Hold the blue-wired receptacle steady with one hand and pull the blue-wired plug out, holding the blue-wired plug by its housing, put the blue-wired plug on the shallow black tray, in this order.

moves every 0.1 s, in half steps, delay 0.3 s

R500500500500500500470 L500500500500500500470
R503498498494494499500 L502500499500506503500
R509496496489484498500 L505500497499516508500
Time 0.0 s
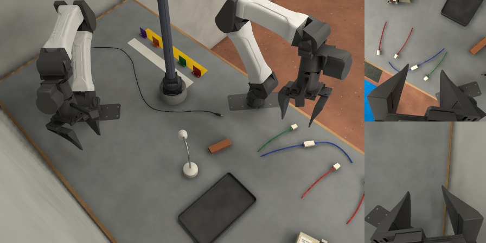C558 R412714365511592461452471417075 L567705372503594467416520550075

R519492496482472498500 L513506493499528513500
R533488494476460497500 L525512490496538515500
R546486496473450497500 L533518488492548513500
R558480495472446498500 L536522489489556513500
R564474493470444499500 L541528488488560511500
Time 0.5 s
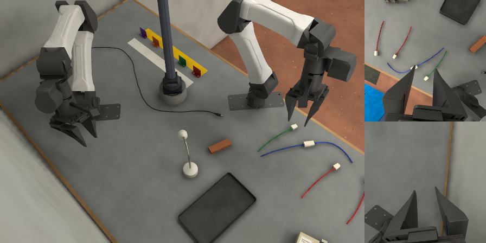C558 R413714364514589458458467416045 L570708372496595469417514554045

R571472493470442499500 L545530487488562511500
R572470490469446498500 L545534490487560512500
R572468488470448499500 L541536495488560514500
R574466487470448499500 L538540502492558516500
R576466485470448499500 L537544508494560516500
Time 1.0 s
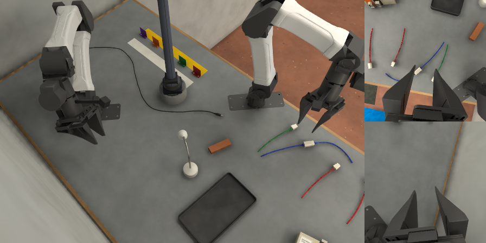C558 R423710364528583451484454413045 L577715371475593473434505575045

R574460484469450498500 L537546510497560517500
R576454483465450496500 L531548512497560517500
R580448482462450495500 L525548514499558516500
R583444482459450495500 L515544514499554516500
R583444482461450493500 L508536514499548513500
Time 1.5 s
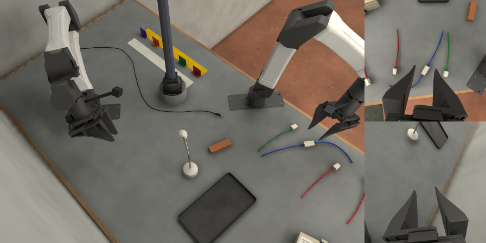C558 R435707364543576452510443418045 L584724371457589482460500592045

R577446484464454494500 L501526512500538510500
R566452485468462493500 L497516510500530507500
R552458487472468495500
R537462490
hold
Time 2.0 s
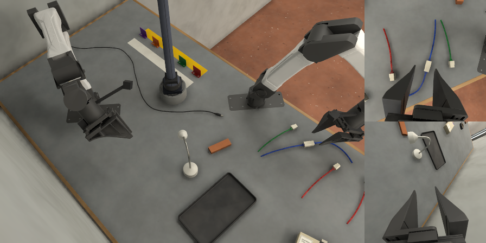C558 R448702363556569454529432433045 L587731372448585492483499599045

hold
hold
L501504504
L507522507
L511542512
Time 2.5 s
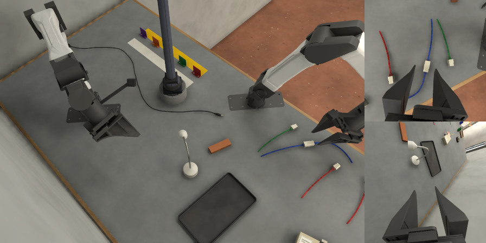C558 R451700362560565454533427440045 L586731372447585494487499599045

L513558515503506500500
L513570518
L511568519500506497500
L508562519499506498500
L509552513
L507542507
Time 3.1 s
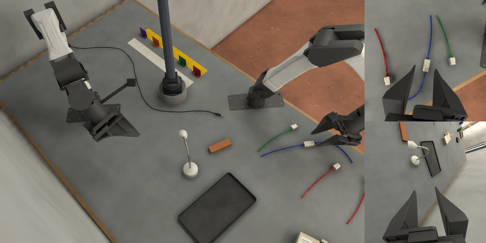C558 R451700362560565454533427440045 L587736373446584495488498599045

hold
hold
hold
L501510504500502500487
L500502503500500500460
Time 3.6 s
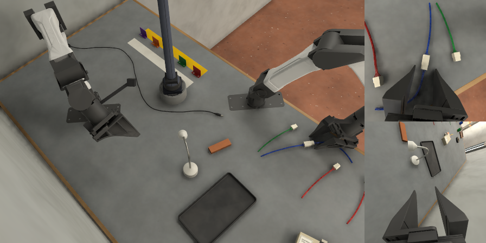C558 R451700362560565454533427440045 L588742375447584495489499599045

L501500502499500498462
hold
L500500503
R512480496492492496500 L498494501
R515480494488486497500 L495464496497500500500
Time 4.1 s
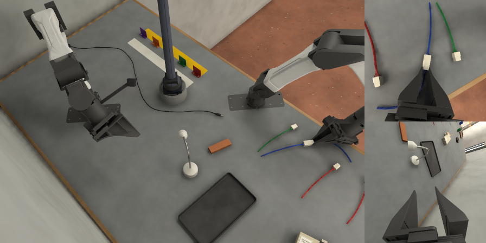C558 R451700362560565454533427440045 L588742374447584495489499599013

R521478492482476496500 L487428489494500499500
R537474493475466496500 L464394481490500503500
R555468495469456495500 L439370470482502506500
R573460495464448494500 L410368461474506511500
R585454496463444492500 L385380457470510519500
R593452495461444493500 L369396461467510523500
R594452494460444492500 L359410468467512526500
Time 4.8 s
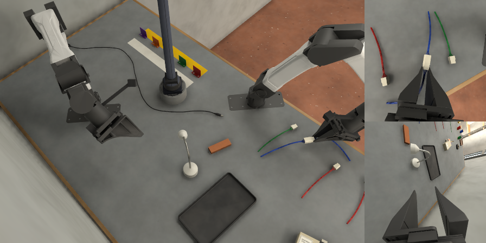C558 R455700362565563458541424449045 L585731372448585492491504600013

R597454495460446492500 L359422471464512526500
R599456493461446491500 L361430474460510523500
R600460495463446492500 L358438484459510525500
R601462497463446492500 L358444494459512525500
R600464500463446492500 L362450503457512529500
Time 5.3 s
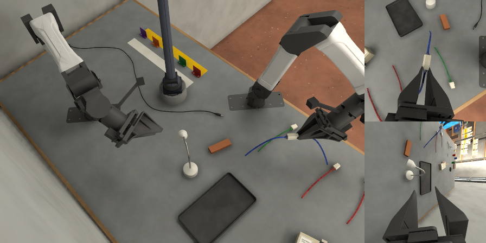C558 R470696362577556470551417477045 L563715366440578483500521598013

R598468503464444494500 L371456511456514531500
R596476507468444496500 L389466520459514532500
R593486513472444498500 L408476526462514532500
R588494516473444500500 L433484523467512526500
R582504522474444501500 L453492517471510521500
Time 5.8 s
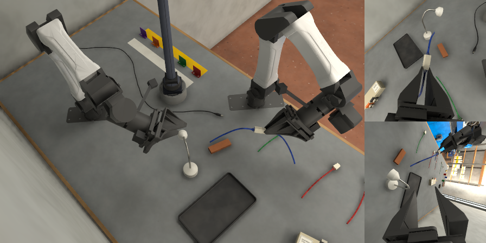C558 R487692361585551485552415506045 L538708368428565475507542590013

R579514527474444501500 L470494507
R580518529474446501500
R580524526476456500500
R580530522478470501500
R565538522487482502500 L494494499
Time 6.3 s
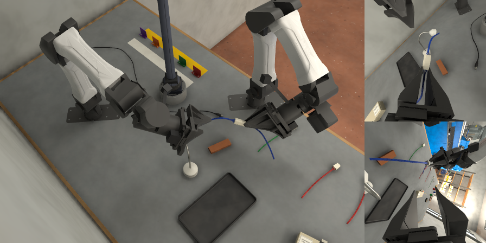C558 R504690362587549502545418535045 L527707372419552473506554584013

R548544522495492503500
R533536511
hold
hold
hold
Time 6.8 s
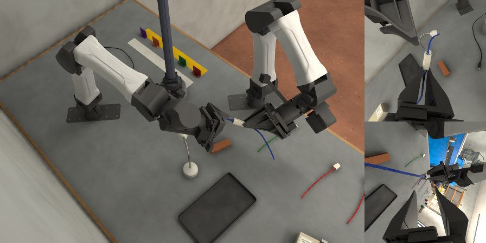C558 R515695368585551513539422548045 L527706371419551471506556582013

R518526502495500503500
R527538507492496506500
R539548514489494508500
R544554517489490508500
R543544511489492508500
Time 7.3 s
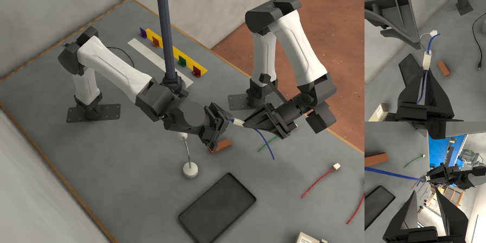C558 R517696368586550512538422550045 L527706371419550471506557582013

R535528504
R525514497490498503500
hold
hold
hold
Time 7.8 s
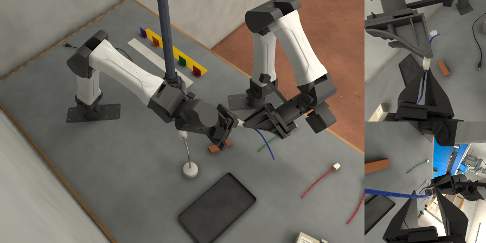C558 R522703371583555514540426554045 L527706371419550471506557582013

R510504497
R512500499500500503500
R512498499500500503460
R510502500500500503460
R507506503501500504460
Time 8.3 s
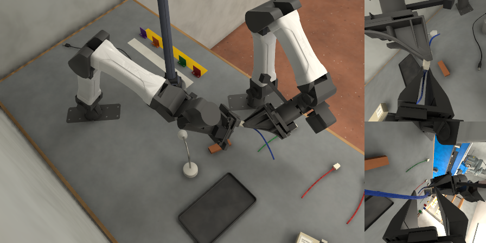C558 R523703371583554513539427556045 L527706371419550471506557582013

R505512504502500506478
hold
hold
R494510512506498508500 L505506497492500496500
R475504530515492511500 L521524485490500483500
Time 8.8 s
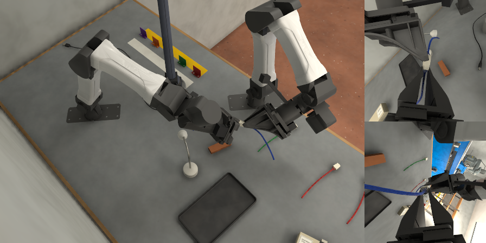C558 R524701371583554513539427557014 L527706371419550471506557582013

R457498550525488514500 L541540471485498472500
R438494569534482520500 L557554459478496459500
R426486585542476521500 L572562449475496451500
R416476602547470521500 L582568439470494445500
R410472608551470523500 L592572432470490440500
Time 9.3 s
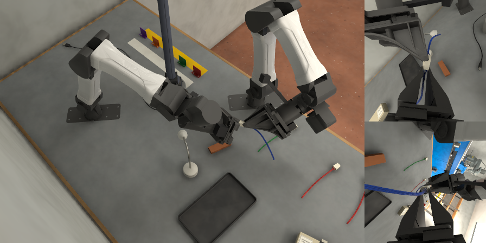C558 R523701370583554513539427556014 L527707371419551471506557582013

R406472606552474524500 L597574426473486441500
R397478610557476531500 L609580419470484433500
R386486619565478540500 L621588411461488422500
R381488629569474542500 L629592408454492415500
R381482644571466538500 L627594407449496411500
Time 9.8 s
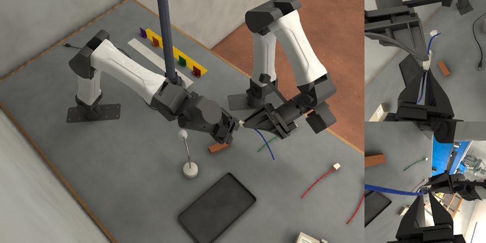C558 R523701370583555513539427556014 L528707371420552471507556582013

R389472643568462530500 L621590411450496416500
R397462635561460523500 L610580414455492427500
R431452596540472508500 L579544431469492453500
R467464546518486502500 L537520469489496478500
R480482524508494501500 L523512484
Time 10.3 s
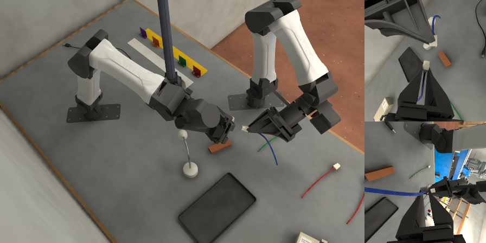C558 R513702381574560531544422545014 L537715365434565462519564575013

R486490515 L518508487499496491500
hold
R491488511503498500500
hold
hold
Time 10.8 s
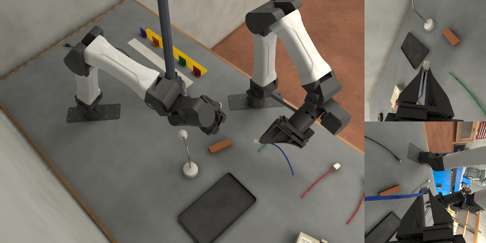C558 R510700385571559539544420541014 L541718362440568458524565572013

hold
hold
hold
hold
hold
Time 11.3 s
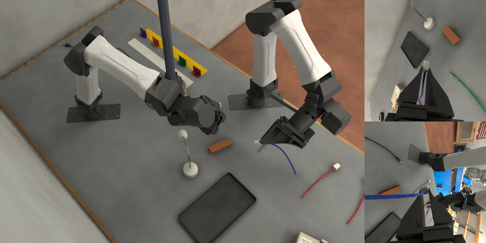C558 R510700385571559539545420540014 L541718362441568458524565572013

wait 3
R501482504488496497500 L501496487506494498500
R508482501473494497500 L492492479513488498500
R514492502460490499500 L482490464523482498500
R524506503448488500500 L474486450530476498500
R531520502444486501500 L471484435535470497500
R532540500441486503500 L468484424538466498500
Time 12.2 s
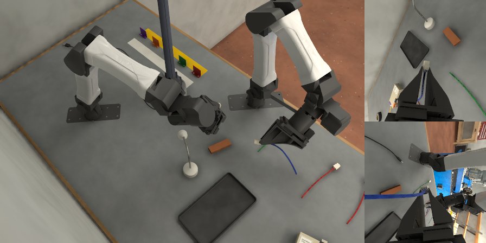C558 R510700386570561537544423545014 L539718361441570460523562575013

R532554497440488506500 L466486418540462498500
R534566493441488507500 L465490417543460499500
R534576493440488509500 L462496416546458499500
R531582492441488510500 L460502416548458498500
R526580491440488509500 L458512417548458498500
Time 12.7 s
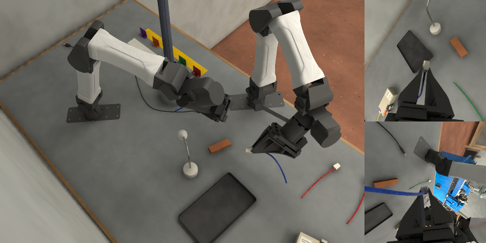C558 R514704389567570524539440570014 L531715350445577468513546588013

R523582491440488509500 L457522420548458498500
R520586490440488509500 L458538424546458496500
R521588488440488509500 L462554426545460497500
R520588486440486509500 L468580434542462497500
R518586487439486507500 L474602443538464498500
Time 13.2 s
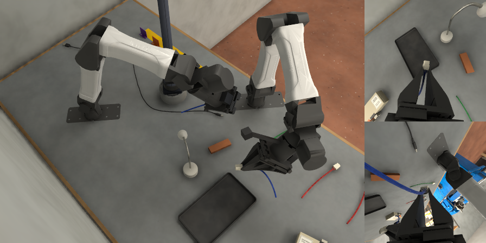C558 R519714391563577506533466588014 L523716337449583479497522597013

R517588486447488506500 L483612458529472496500
R515592487458492503500 L489608471
R514592485470496502500 L494596482
R511586485 L497582492503492498500
R511568487 L498564494
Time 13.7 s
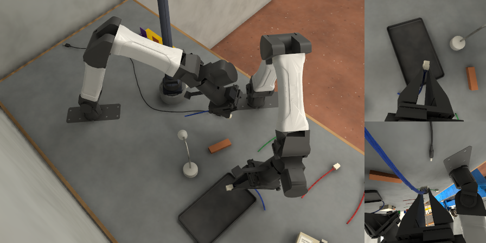C558 R521728392560579489526494596014 L517732329451587491481500598013

R511550492 L499548491
R511532495
hold
hold
L498524501
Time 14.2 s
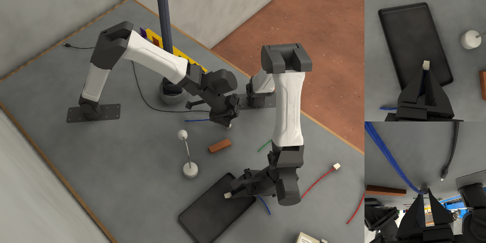C558 R521738391560578483526501597014 L517741328452587491478498598013

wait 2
R496532501 L496514505
R498536501498500504500 L496506508504498499515
R498538501 L496504508
R496536501
hold
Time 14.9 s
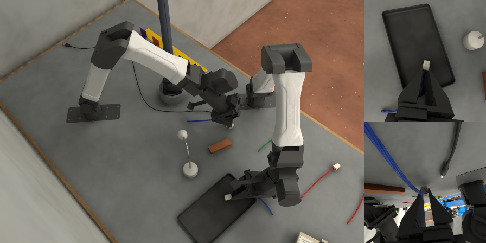C558 R523738390562576483526500597014 L517741327452587489478500598013

R493530500498500504514 L496498508
R491526501 L496470505500500500500
R493514500 L499434506498500501500
R497470500497500500500 L502394513497500512500
R497426500497500495500 L505360521490502524517
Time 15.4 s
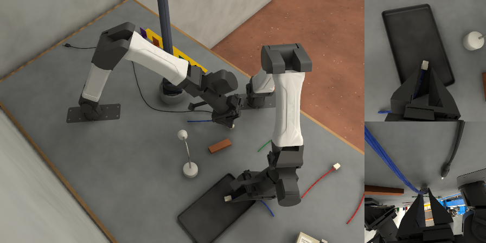C558 R524739390563576483526500596028 L517741327451587489478500597028

R487396502495500493500 L505352538490502537500
R476368505495500489517 L509364560495502545500
R467354506493500483500 L507390571499504547500
R457362509492500481500 L502412572501506546500
R447390511492500486500 L495438562501506539500
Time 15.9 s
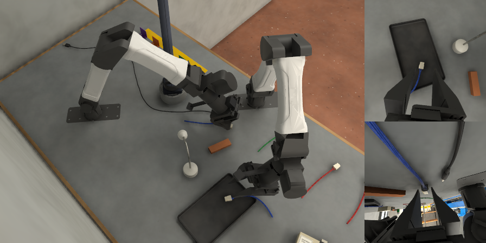C558 R521736390561577483526501596033 L518725329445582485477502597045

R436424514491500491500 L493456545500506532500
R445454512494500495500
R461470511494500495500
R477480506494500495500
hold
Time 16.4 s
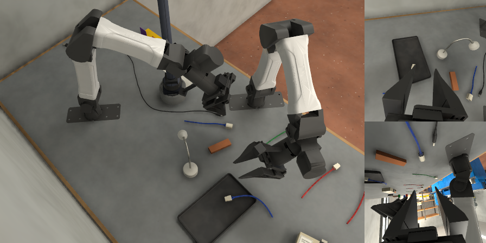C558 R516711391572567480527500596045 L520713338429569485477498597045

hold
R496488501 L499490508
hold
hold
hold
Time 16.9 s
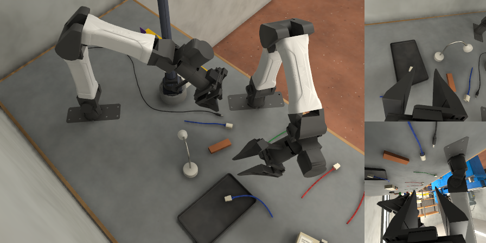C558 R512710392572566479527501596045 L519711339427567485478498598045

hold
hold
hold
hold
hold
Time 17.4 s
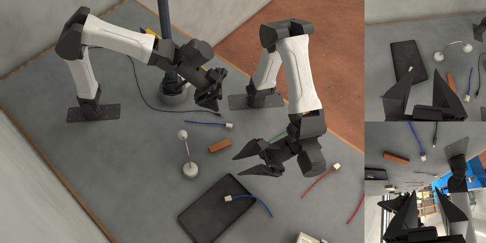C558 R512710392572566479527501596045 L519711339427567485478497598045

hold
hold
hold
hold
hold
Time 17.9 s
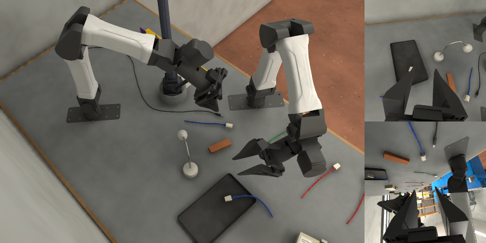C558 R512710392572566479527501596045 L519711339427567485478497598045

done
